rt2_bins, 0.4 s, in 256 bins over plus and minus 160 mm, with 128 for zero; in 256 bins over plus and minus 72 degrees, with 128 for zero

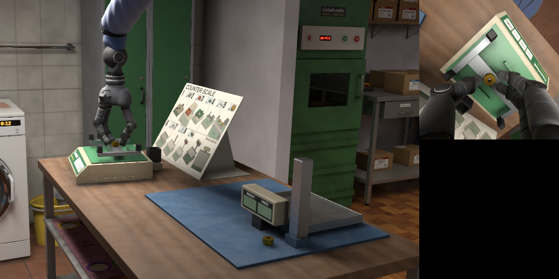R 699 129 119, 0 -1 -100, -56 83 -1, 29, tips 0 -26 177, 15 25 178, -15 25 178. Base. Camera 44 -1461 493, 53 82 -21, 85 -53 3

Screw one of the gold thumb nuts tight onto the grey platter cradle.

0 129 129 128 129 128 199 207 128 128 128 128 128 128 128 128 128 128 128 128
